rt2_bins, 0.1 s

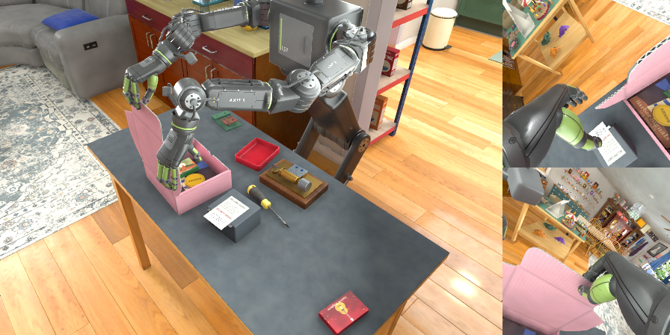R 672 -29 337, 34 -1 -94, 94 -1 34, 0, tips 15 36 124, 21 49 125, 4 51 124, -13 50 122, -28 54 109. L 671 199 243, -32 0 -95, -95 1 32, 82, tips 15 2 124, 21 -95 126, 4 -95 125, -12 -95 122, -27 -95 107. Base. Camera 989 917 898, -46 -61 -65, -79 61 -1

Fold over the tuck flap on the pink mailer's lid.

0 127 128 128 128 128 128 255 128 128 128 128 128 129 128 128 128 128 129 128 128 128 128 128 128 128 128 128 128 62 128 121 128 128 132 128 128 133 128 128 133 128 128 134 130 128 128 128
